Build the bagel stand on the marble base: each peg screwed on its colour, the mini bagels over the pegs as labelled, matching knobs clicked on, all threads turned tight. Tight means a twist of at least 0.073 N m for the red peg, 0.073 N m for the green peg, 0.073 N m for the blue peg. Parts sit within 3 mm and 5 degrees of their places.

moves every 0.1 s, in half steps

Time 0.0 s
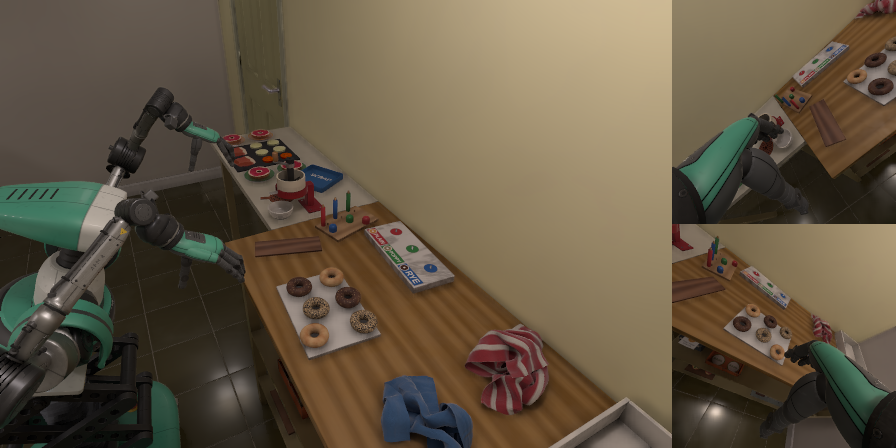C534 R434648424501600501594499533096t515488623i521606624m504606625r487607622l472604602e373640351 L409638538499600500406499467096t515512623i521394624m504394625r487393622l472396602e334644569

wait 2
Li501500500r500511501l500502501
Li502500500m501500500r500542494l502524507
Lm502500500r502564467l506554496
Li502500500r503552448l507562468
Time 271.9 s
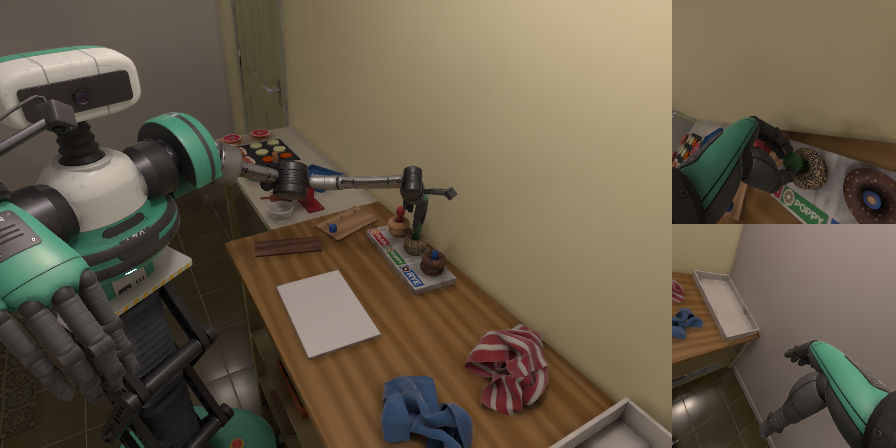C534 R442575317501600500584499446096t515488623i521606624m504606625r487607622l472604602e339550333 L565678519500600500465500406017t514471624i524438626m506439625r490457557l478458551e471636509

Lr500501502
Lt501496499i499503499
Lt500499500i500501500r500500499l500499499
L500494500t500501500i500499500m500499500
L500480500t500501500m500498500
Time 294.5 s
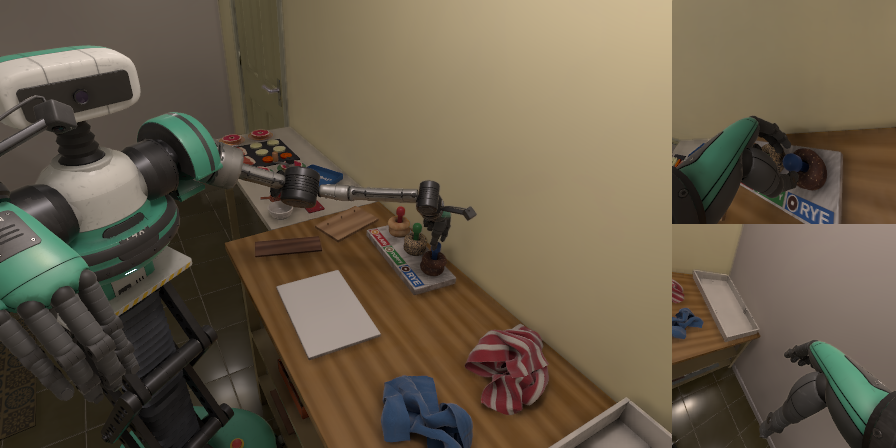C534 R442575317501600500584499446096t515488623i521606624m504606625r487607622l472604602e339550333 L575677494500600500450500414035t515479624i524428626m506428626r490460566l479461559e479633495

hold
hold
hold
Lt500498500i500503500m500503500
Lt500492500i500509500m500509500
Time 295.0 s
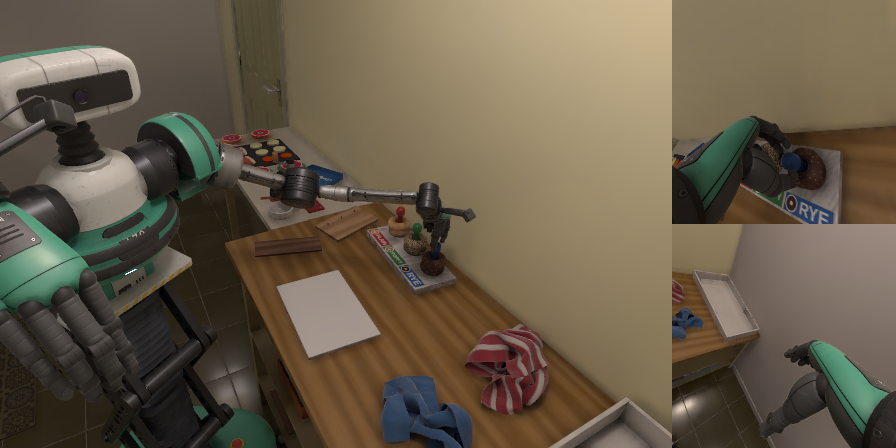C534 R442575317501600500584499446096t515488623i521606624m504606625r487607622l472604602e339550333 L575678494500600500450500414033t515478624i524430626m506429626r490460566l479461559e479634495

Lt500494500i500506500m500506500
Lt500495499i500502499m500502499r500500498l500500499
Lt500499500i500503500m500502500r499500500l501500500
Lt500499500i500505500m500505500r499500500
Lt500497500i500502500m500502500r500500499
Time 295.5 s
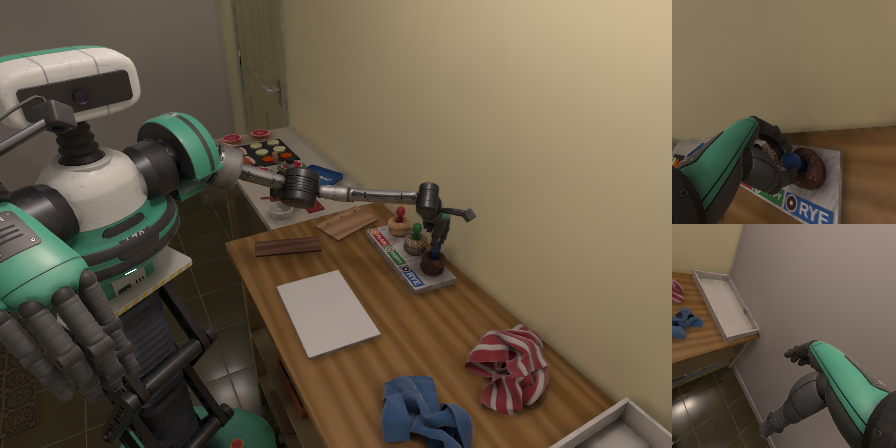C534 R442575317501600500584499446096t515488623i521606624m504606625r487607622l472604602e339550333 L575678494500600500450500414021t515473624i524437626m506436626r490460566l479461559e479634495

Lt500497499m500501499r500500497l500499498
Lt500494499i499502499m500502499l500500497
L500498500r500500497
L500494500r500499498l500500498
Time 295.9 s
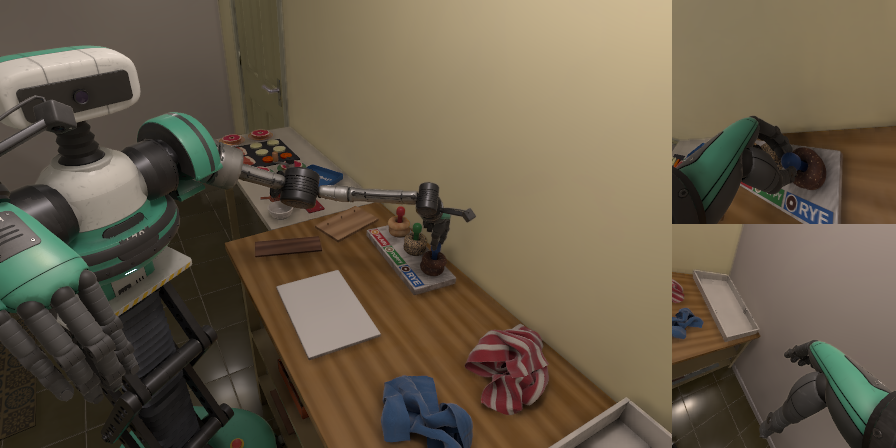C534 R442575317501600500584499446096t515488623i521606624m504606625r487607622l472604602e339550333 L575678494500600500450500414019t515471624i523437625m506437625r490460563l479461557e479634495

L500492500r500499498
L500490500t500496499
Li500502500m500502499
hold
